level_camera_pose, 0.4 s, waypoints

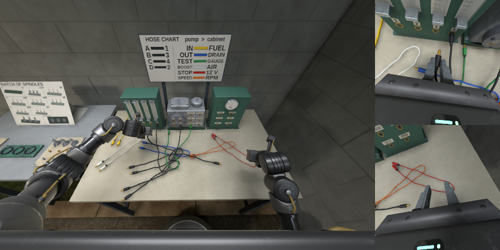R 342 577 324, 18 76 62, 98 -8 -18, 33. L -250 624 501, 6 82 56, 99 0 -10, 13. Base. Head 0 48. Camera 718, 0 74 67, 100 0 0
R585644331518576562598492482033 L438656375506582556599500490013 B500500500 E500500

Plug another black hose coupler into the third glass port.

L437661382500582557600500501000
